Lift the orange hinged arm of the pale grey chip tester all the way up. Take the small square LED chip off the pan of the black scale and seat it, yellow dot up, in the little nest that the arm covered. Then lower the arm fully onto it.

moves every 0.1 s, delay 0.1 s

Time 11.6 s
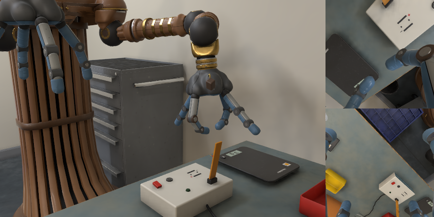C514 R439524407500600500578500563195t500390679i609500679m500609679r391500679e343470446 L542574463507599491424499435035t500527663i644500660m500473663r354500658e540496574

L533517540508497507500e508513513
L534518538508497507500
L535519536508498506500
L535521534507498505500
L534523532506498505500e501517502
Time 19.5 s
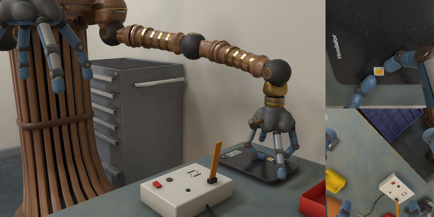C514 R439524407500600500578500563195t500390679i609500679m500609679r391500679e343470446 L590604478500600500401500512026t500523662i646500657m500478663r354500657e535517566

L499500502t500496500m500505500
Lt500495500m500505500
Lt500499499m500501499
Li498500502m500502498r503500503
Lt500499498i496500503r506500505
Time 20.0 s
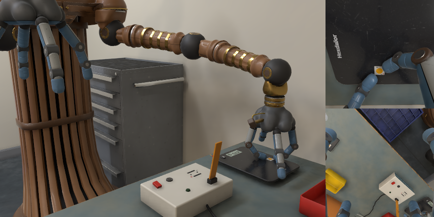C514 R439524407500600500578500563195t500390679i609500679m500609679r391500679e343470446 L590604478500600500401500512020t500520663i646500658m500480663r354500658e535517566

Li496500503r507500505
Li497500502
Li495500504r503500503
hold
L499499502
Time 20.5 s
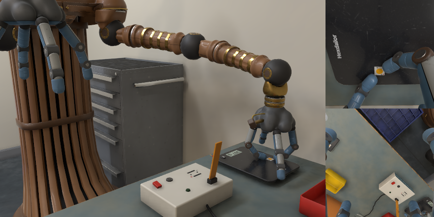C514 R439524407500600500578500563195t500390679i609500679m500609679r391500679e343470446 L590604478500600500401500512020t500520663i639500664m500480663r361500663e535517566

L499496502r499500499
L498494502
L495491504
L490489507
L483486509
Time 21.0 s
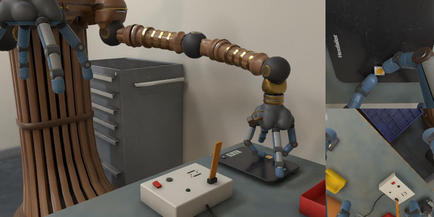C514 R439524407500600500578500563195t500390679i609500679m500609679r391500679e343470446 L588600479501600500401501512020t500520663i637500665m500480663r363500665e538515571

L474484508
L463483504
L455484501e507490512
L451486497e503491504
L451488493e499496497
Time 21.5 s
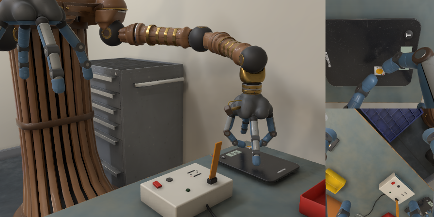C514 R439524407500600500578500563195t500390679i609500679m500609679r391500679e343471446 L568593480502600500401502512020t500520663i637500665m500480663r363500665e545509582

L451489488500499502500e495497489
L452491485e492497483
R499499501 L453492482e490498478
L454496479e486502474
L458495474e483504470
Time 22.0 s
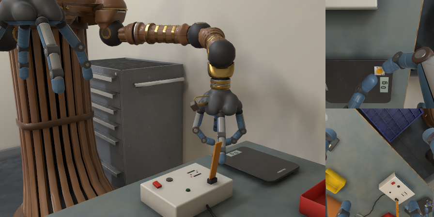C514 R439525407500600500578500563195t500390679i609500679m500609679r391500679e343471446 L542589471500600500401500511020t500520663i637500665m500480663r363500665e541506576

L460495471e479501464
L464501468e475505462
L470500462e470504459
L477503461e465507455
L485504461e462508457
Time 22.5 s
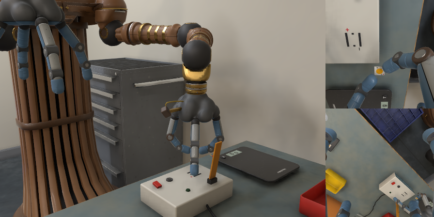C514 R439525407500600500578500563195t500390679i609500679m500609679r391500679e343470446 L524589451499600501401499511020t500520663i637500665m500480663r363500665e527507556

L494505468
L501507476
L504504485
L504503493
L503501498
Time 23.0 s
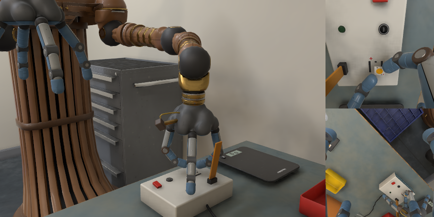C514 R439524407500600500578500563195t500390679i609500679m500609679r391500679e343470446 L523592439499600501401499511020t500520663i637500665m500480663r363500665e514510543

hold
hold
hold
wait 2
L501499502
hold
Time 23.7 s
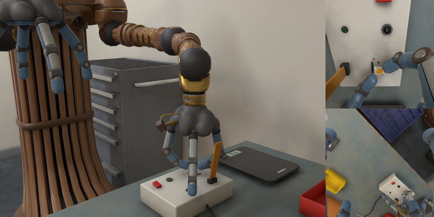C514 R439525407500600500578500563195t500390679i609500679m500609679r391500679e343470446 L524592438500600500401500511020t500520663i637500665m500480663r363500665e514510543

L500499501
hold
hold
L500502502
L501505502
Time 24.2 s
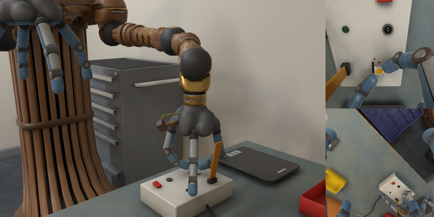C514 R439525407500600500578500563195t500390679i609500679m500609679r391500679e343470446 L524592438500600500401500511020t500520663i637500665m500480663r363500665e514511543

L501506502
L500505502500499500500
L500503502
L500501502
hold
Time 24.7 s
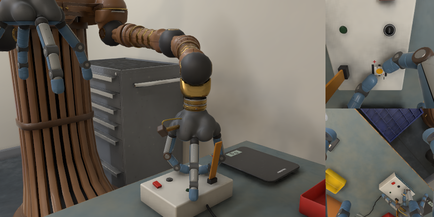C514 R439525407500600500578500563195t500390679i609500679m500609679r391500679e343470446 L524595438500600500401500510020t500520663i637500665m500480663r363500665e513512542

hold
Lm500502499r497500498
Lt500499500m500501500r499500499
Lt500501500m500499500r501500500
Lt500502500m500498500r501500501
Lt500503500m500497500
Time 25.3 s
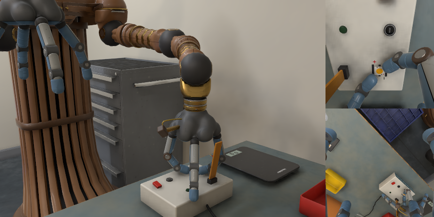C514 R439524407500600500578500563195t500390679i609500679m500609679r391500679e343470446 L524595438500600500401500510021t500520663i637500665m500480663r364500665e513512542

Lt500503500i504500497m500496500r496500497
hold
Li505500496r495500496
Li504500496r494500495
L500497502i504500496
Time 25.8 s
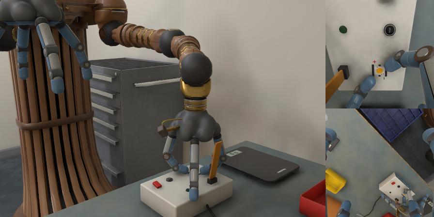C514 R439525407500600500578500563195t500390679i609500679m500609679r391500679e343470446 L524595438500600500401500510028t500524663i642500661m500476663r359500662e513512542

L500495502i503500497r496500496
L500490502i503500498
L499488502r498500498
L499491502
Lr497500497
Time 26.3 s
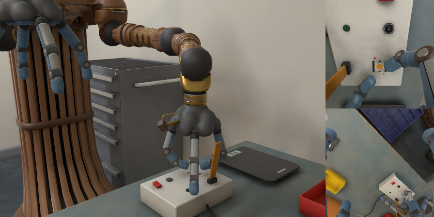C514 R439524407500600500578500563195t500390679i609500679m500609679r391500679e343470446 L524591438500600500401500510028t500524663i647500657m500476663r358500661e514510543

Lr495500496
hold
L500499502t500503500m500497500
L500495502499496499500
L501491501497491499500m500498500e502495501
L502486500495486499500e506492503
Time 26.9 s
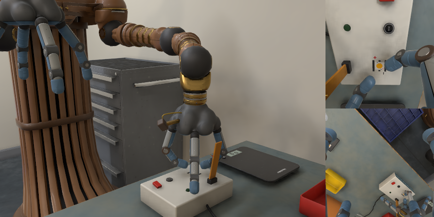C514 R439525407500600500578500563195t500390679i609500679m500609679r391500679e343470446 L524590438501600499400501506033t500526663i646500657m500474663r355500659e515509544

L504481498494483499500
L507477493494483499500
L510476489495483498500
L512477486495483498500
L513479485494483498500
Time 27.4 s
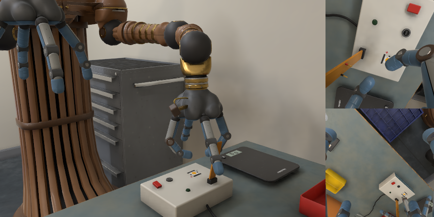C514 R439524407500600500578500563195t500390679i609500679m500609679r391500679e343470446 L528580433505599490403503474034t500527663i646500657m500473663r355500659e516503545

L513482484494483498500
L514485484494482498500
L512489487494482498500
L509494490494484498500
L506497494496490498500
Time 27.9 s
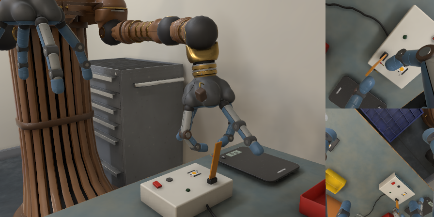C514 R439525407500600500578500563195t500390679i609500679m500609679r391500679e343470446 L536572424513598483418501443034t500527663i646500657m500473663r355500659e511501540

L503498497498495499500
L502498500499498499500
hold
hold
Lt500495500m500505500r499500499
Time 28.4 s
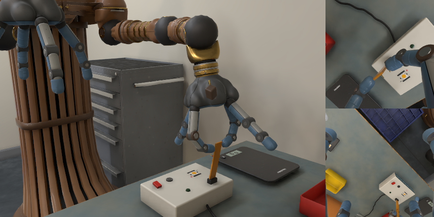C514 R439524407500600500578500563195t500390679i609500679m500609679r391500679e343470446 L537572422515597482422500437034t500527663i646500657m500473663r355500659e509501539

hold
Lt500495500m500505500
Lt500495500m500505500r498500498
Lt500495500m500505500
Lt500495500m500502500
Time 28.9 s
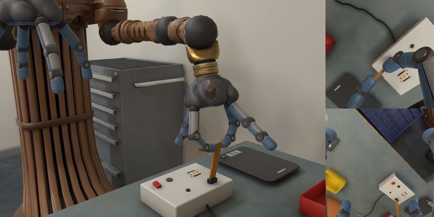C514 R439524407500600500578500563195t500390679i609500679m500609679r391500679e343470446 L537572422515597482422500437020t500519663i646500657m500479663r356500660e509501539

Lt500500499m500502499
Lt500498497i497500502m500505496r500500499
Lt500498498i494500505r503500503
Li493500506r505500504
Li492500506r504500503
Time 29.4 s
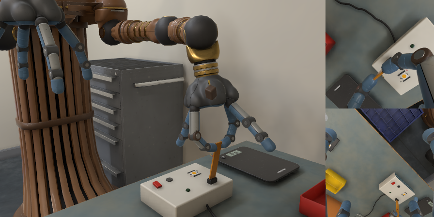C514 R439525407500600500578500563195t500390679i609500679m500609679r391500679e343470446 L537572422515597482422500437018t500518662i641500662m500480663r361500664e509501539

Li492500506
Li493500505r504500503
Li493500505r505500503
L499499503
L496498507m500504498r504500502e501498501
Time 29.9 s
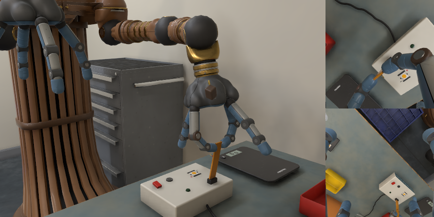C514 R439525407500600500578500563195t500390679i609500679m500609679r391500679e343470446 L537572422515597482422500437018t500518663i630500670m500480663r368500668e510501539

L492498511r505500503e508496506
L489498515500500501500
L488500517501500502500
L486503519502500502500
L484507521502500502500
